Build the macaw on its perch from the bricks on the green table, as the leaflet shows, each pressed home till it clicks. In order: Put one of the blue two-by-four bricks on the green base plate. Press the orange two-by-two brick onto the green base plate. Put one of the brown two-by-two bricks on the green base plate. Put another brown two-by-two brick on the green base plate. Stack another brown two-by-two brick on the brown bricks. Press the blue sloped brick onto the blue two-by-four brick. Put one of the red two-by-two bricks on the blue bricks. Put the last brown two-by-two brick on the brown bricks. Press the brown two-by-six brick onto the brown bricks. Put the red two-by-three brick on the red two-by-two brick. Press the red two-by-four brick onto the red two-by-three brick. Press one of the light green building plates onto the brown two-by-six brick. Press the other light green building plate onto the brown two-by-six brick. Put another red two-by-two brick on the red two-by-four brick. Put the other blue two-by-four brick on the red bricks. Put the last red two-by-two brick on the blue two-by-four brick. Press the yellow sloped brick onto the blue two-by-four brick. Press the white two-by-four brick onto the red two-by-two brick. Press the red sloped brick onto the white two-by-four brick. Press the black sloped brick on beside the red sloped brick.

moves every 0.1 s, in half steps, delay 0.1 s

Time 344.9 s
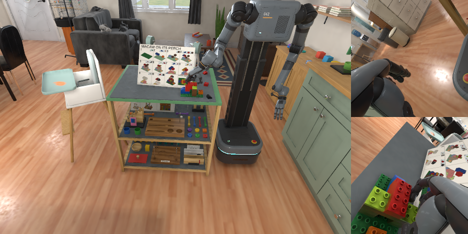C536 R536662574511599502403511523025t517518608i527575609m506544574r487540566e590612651 L724746601514597481553509584096t517513622i529394623m506393625r482393621e737613644

R517478499499500506500e500492512
R536484499497500519500e504486524
R538496500498500522500e506486525
R523510500e498490515
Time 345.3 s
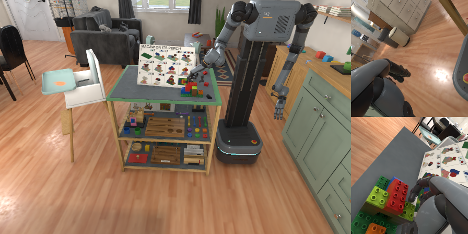C536 R540658574505600501403505523025t517518608i527575609m506544575r487540567e590611654 L724746601514597481553509584096t517513622i529394623m506393625r482393621e737613644

R506520499e492494505
R498524499e494498501
R500526500
R503524499
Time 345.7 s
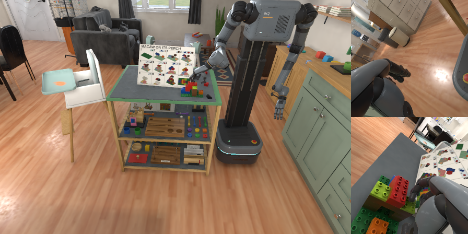C536 R542660574499600500403499524025t517518608i526574607m506544575r487540567e590609656 L725746602514597481553509584096t517513622i529394623m506393625r482393621e737613644

R503524499i500502504
hold
R503514499i500502505
R503498499i500503506
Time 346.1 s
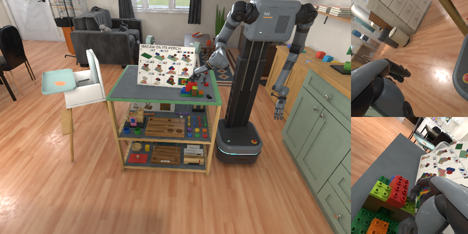C536 R542660574497600499403498524025t517518608i527574606m506544575r487540567e590609656 L725746602514597481553509584096t517513622i529394623m506393625r482393621e737613644

R506490499
R512494500i500502504
R514506500
R509518501i500501500
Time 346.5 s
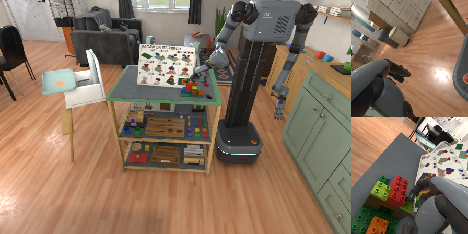C536 R544659574500600500403500523026t517518608i527576612m506544575r487540567e590609656 L724746601514597481553509584096t517513622i529394623m506393625r482393621e737613644

R503526499i500500499
R500526500
R501524498
Ri500500502
